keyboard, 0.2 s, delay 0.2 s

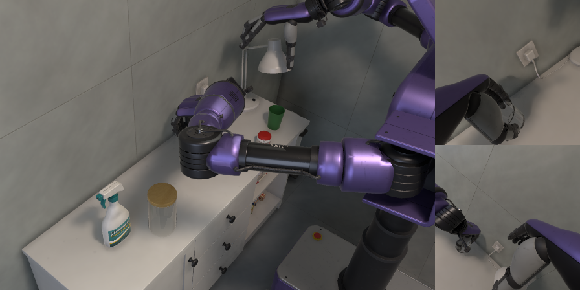R 263 894 1536, -16 99 2, -89 -16 42, 168, tips 26 -19 216, 37 182 218, 7 183 219, -22 184 213, -49 181 180. L 12 1228 1426, -1 100 1, 80 1 -60, 66, tips 27 -36 217, 37 -127 219, 7 -129 219, -22 -121 213, -48 -124 191. Camera 1330, 5 67 74, 100 -8 0

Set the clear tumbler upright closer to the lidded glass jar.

L> s43 x15
